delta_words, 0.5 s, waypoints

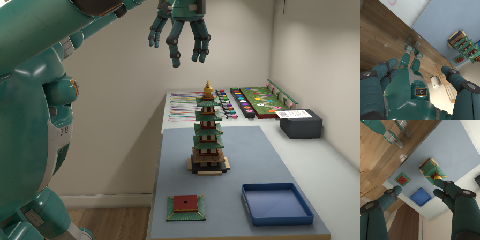R 19 121 743, 0 100 0, 65 0 76, 66, tips 0 -47 146, 12 36 147, -12 36 147. L -61 116 1053, -21 94 -29, 63 -9 -77, 90, tips 0 54 146, 12 -53 147, -12 -53 147. Base. Camera 464, -1 36 93, 100 3 0

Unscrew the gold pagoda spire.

R right 36 down 13 away 38 cw 22 close 27t500514500i500490500m500490500 L right 13 down 20 near 27 tipnear 4 ccw 18 tipleft 12 open 11t500506499i500495499m500495499 B500500500
